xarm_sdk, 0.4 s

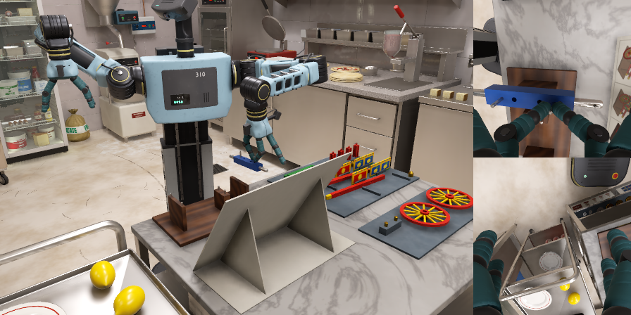R 263 -395 365, 0 0 -100, 0 100 0, 112, tips 19 -66 131, 19 66 131, -19 66 131, -19 -66 131. L 425 152 190, -15 10 -98, 93 35 -11, 112, tips 19 92 115, 19 -93 114, -19 -9 130, -19 7 130. Base. Camera 1523 -227 645, -90 25 -37, 28 96 -2
right.set_servo_cartesian([263.4, -394.6, 364.6, 180.0, -0.1, -179.9])
right.set_gripper_position(850)
right.move_thumb(18.6, -65.9, 131.2)
right.move_index(18.6, 65.7, 131.2)
right.move_middle(-18.6, 65.7, 131.2)
right.move_ring(-18.6, -65.7, 131.2)
left.set_servo_cartesian([424.7, 151.5, 189.9, -173.7, -8.6, 109.5])
left.set_gripper_position(850)
left.move_thumb(18.6, 91.9, 115.4)
left.move_index(18.6, -93.2, 114.3)
left.move_middle(-18.6, -8.5, 130.1)
left.move_ring(-18.6, 7.4, 129.6)
base.move(0.0, 0.0, 0.0)

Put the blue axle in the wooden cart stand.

right.set_servo_cartesian([263.6, -395.7, 364.2, 179.8, -0.1, -179.9])
left.set_servo_cartesian([445.5, 60.9, 144.0, -171.4, -7.9, 108.4])
left.move_thumb(18.6, 92.2, 115.6)
left.move_index(18.6, -93.4, 114.1)
left.move_middle(-18.6, 5.3, 123.2)
left.move_ring(-18.6, -5.3, 123.2)
base.move(0.0, 0.1, 0.0)
